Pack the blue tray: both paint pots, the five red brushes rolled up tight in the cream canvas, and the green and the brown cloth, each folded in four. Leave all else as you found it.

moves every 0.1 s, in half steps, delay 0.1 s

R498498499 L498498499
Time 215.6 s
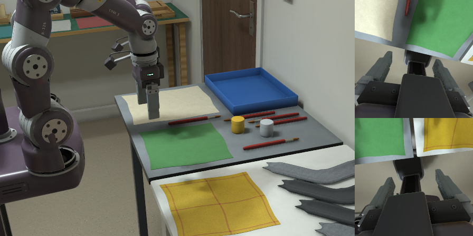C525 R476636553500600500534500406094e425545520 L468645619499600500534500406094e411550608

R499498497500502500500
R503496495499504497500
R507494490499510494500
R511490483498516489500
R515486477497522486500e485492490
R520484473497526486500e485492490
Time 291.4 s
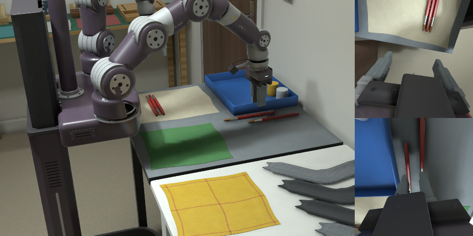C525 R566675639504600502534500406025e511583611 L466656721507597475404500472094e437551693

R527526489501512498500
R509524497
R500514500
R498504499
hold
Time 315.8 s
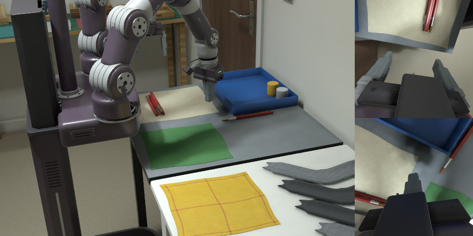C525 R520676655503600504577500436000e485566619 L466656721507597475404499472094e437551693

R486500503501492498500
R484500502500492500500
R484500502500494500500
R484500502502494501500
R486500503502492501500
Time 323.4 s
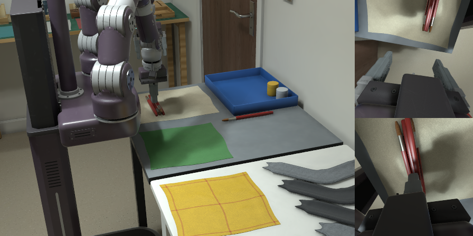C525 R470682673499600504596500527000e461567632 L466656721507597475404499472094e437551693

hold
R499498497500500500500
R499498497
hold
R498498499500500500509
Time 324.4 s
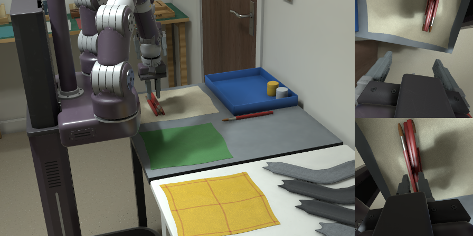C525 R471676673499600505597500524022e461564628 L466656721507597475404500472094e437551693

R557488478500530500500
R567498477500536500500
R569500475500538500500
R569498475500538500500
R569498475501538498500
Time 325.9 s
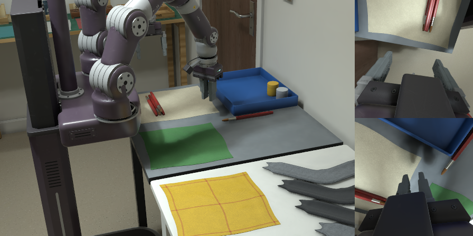C525 R524675655503600504574501433022e487567618 L466656721507597475404499472094e437551693

R567498474500538500500
R570498474501536498500
R570498474501536498500
R567498474498536499500
R566498476498538499500
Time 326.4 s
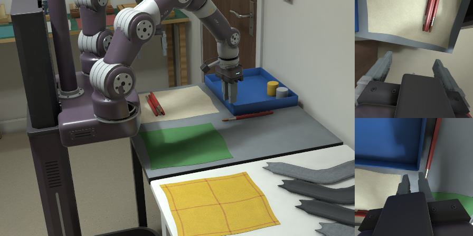C525 R542675648504600503548501412022e496572616 L466656721507597475404500472094e437551693

R563500477501536498500
R554508480501528498500
R537518484501520498500
R518524490499512497500
R505522496
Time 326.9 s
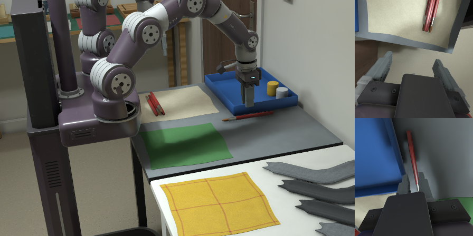C525 R554678644505600502526500403022e504578615 L466656721507597475404499472094e437551693

R498514499500500500500
hold
hold
hold
R498502499
R498506499
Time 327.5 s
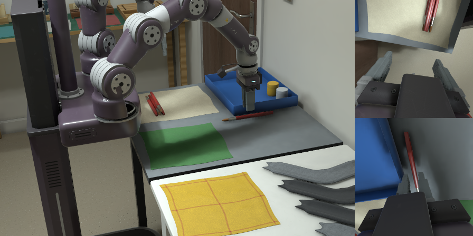C525 R554680644505600502526500403022e504579615 L466656721507597475404499472094e437551693

R498514499
R498520496
R496524495
R496524495499500497500
R498518496
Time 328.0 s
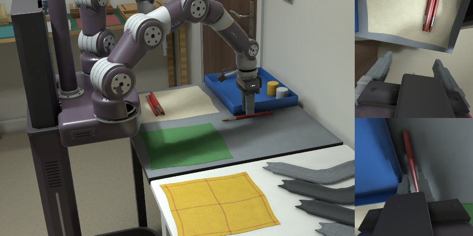C525 R553685644505600501526500403022e505582616 L466656721507597475404499472094e437551693

R498512499
R498504499
hold
hold
R499500497
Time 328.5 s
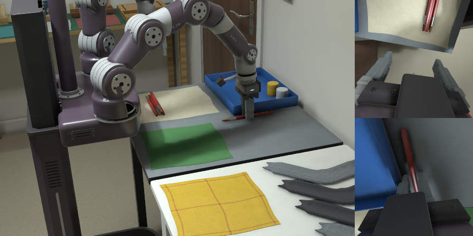C525 R553688644506600501526500403022e506583616 L466656721507597475404499472094e437551693

R499502497
R499504497
R498504499
hold
R498502499
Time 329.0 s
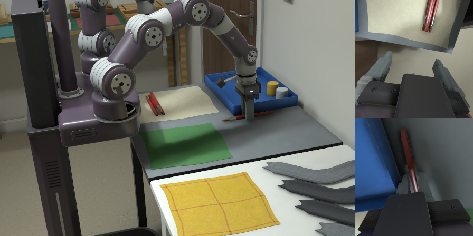C525 R553689644506600501526500403022e506584616 L466656721507597475404499472094e437551693

R499504497
R499504497
R498498499
hold
R499498497
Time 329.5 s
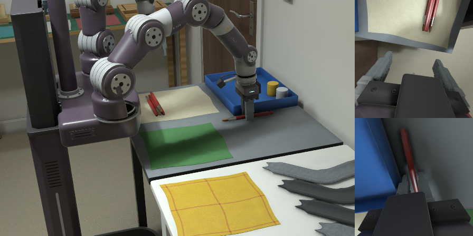C525 R553689644506600501526500403022e506584617 L466656721507597475404499472094e437551693

hold
hold
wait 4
R498496499500500500496
hold
R498498499500500500496
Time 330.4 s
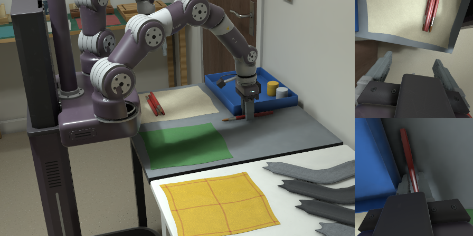C525 R553689644506600501526500403018e506584616 L466656721507597475404499472094e437551693

hold
R499498497500500500496
R499498497
R499498497500500500497
hold
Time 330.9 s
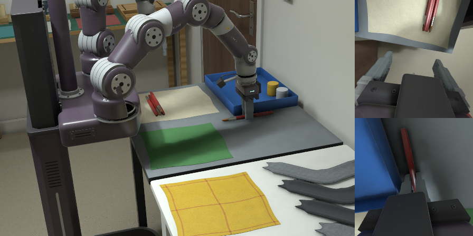C525 R553689643505600501526499403011e506584616 L466656721507597475404499472094e437551693

hold
hold
R498498499502500501497
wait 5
R498490499
R498478499
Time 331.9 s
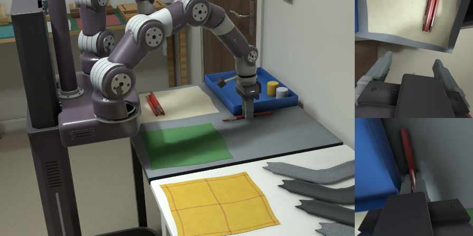C525 R553689644505600501526500403011e506584616 L466656721507597475404499472094e437551693

R498460499
R497444498
R487440501500496500500
R477444506500492500500
R461462513500480500500
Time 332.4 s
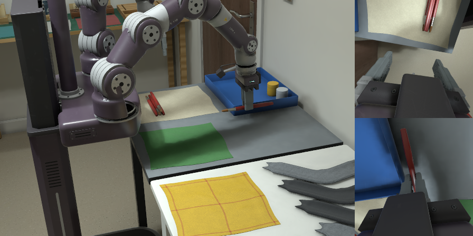C525 R552677644505600502528500404011e501575614 L466656721507597475404499472094e437551693

R446480517500470500500
R435492522500464500500
R431496525500462500500
R431498525500462500500
R431498525499462502500
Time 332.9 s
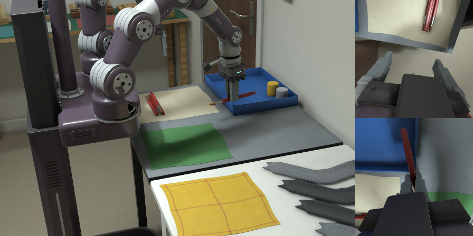C525 R537673650505600503554500416011e492569616 L466656721507597475404499472094e437551693

R429500525499462502500
R429500525500462500500
R431498525500464500500
R430498523499464502500
R430498523501462503500
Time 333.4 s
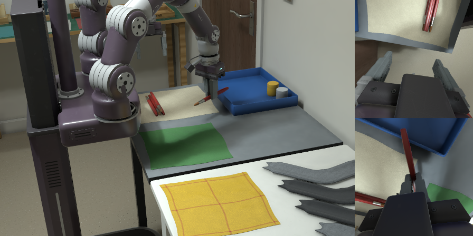C525 R519673657504600503579499438011e483565620 L466656721507597475404499472094e437551693

R430498523502462501500
R430498526502464501500
R430498526500464500500
R430500523500462500500
R430500523499462502500
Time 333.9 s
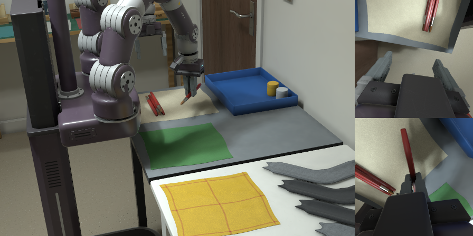C525 R501673664503600504595499468011e474563623 L466656721507597475404499472094e437551693

R430498523501462503500
R431496525502464501500
R431498525502464501500
R431500525500462500500
R431504525499462502500
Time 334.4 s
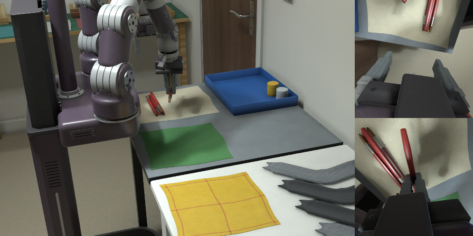C525 R483673671501600505600499502011e465563626 L466656721507597475404499472094e437551693

R435508522501464503500
R449522517502474501500
R464536512502484501500
R478534507500492500500
R488524504500496500500
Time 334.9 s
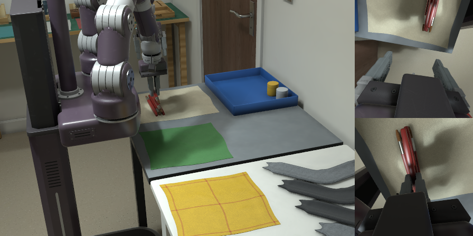C525 R470679676500600505597499526011e460567632 L466656721507597475404500472094e437551693

R494512501502498501500
R498502499
hold
R499498497
hold
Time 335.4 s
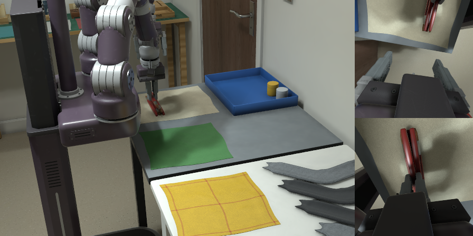C525 R469681677499600505596499527011e460568632 L466656721507597475404499472094e437551693

hold
R501500498
R501504498
R501506498
R499504497499500502500
R499502497
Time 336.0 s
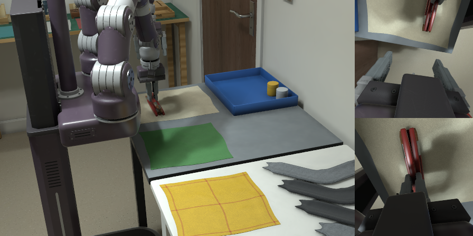C525 R469682677499600505596500527011e460569633 L466656721507597475404500472094e437551693

hold
hold
hold
R500498500500500500505
hold
hold
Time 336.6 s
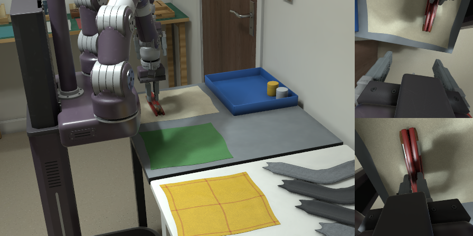C525 R469683677498600504596500527016e460569633 L466656721507597475404499472094e437551693

hold
hold
hold
hold
hold
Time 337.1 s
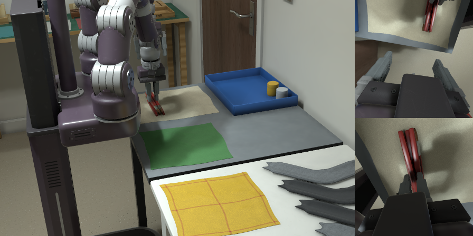C525 R469683677498600504596500527016e460569633 L466656721507597475404499472094e437551693

hold
hold
R499490497
R499478497
R501460496
R501446491500500500503
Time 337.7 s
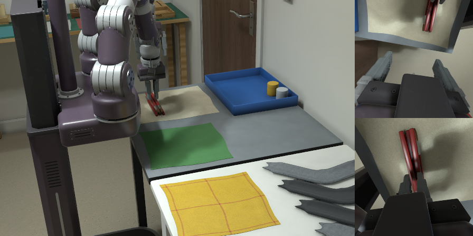C525 R469678676498600505596500527016e460566631 L466656721507597475404499472094e437551693

R509446479
R517452463500500500506
R524466444498500499500
R530476431497500498505
R535482425
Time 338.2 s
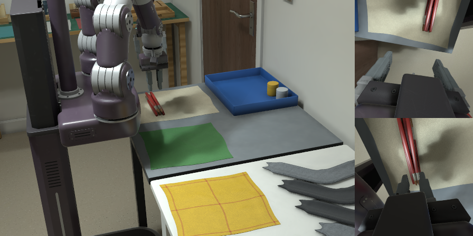C525 R474668666499600504596500527029e461558619 L466656721507597475404499472094e437551693

R536484423497500501504
R536484423496500499500
R535484425497500498505
R535484425497498498500
R535484425497498498504
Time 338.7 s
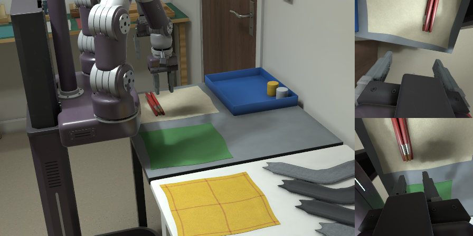C525 R483663647499600503596500527038e462552606 L466656721507596475404499472094e437551693

R534484429497500498500
R529486438
R521490454496500499500
R511494472
R506498487
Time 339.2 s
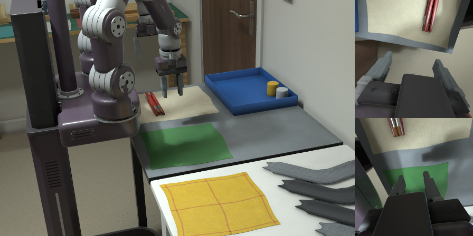C525 R489660634500600501596500527042e462549598 L466656721507597475404500472094e437551693

hold
hold
R499498497
B499500500
B490501500
B476503500
